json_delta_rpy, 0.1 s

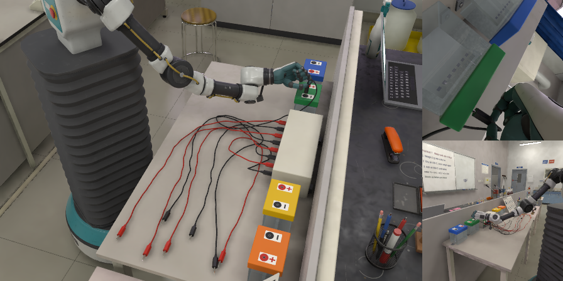R 593 -545 169, 17 -98 7, 98 18 9, 0, tips 17 36 106, 19 53 108, 7 45 62, -10 43 55, -22 42 51. Base. Camera -427 -1327 1019, 44 60 -67, 81 -59 0

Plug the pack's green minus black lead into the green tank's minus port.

{"arm": {"position": {"x": -0.1, "y": 0.0, "z": -1.1}}}
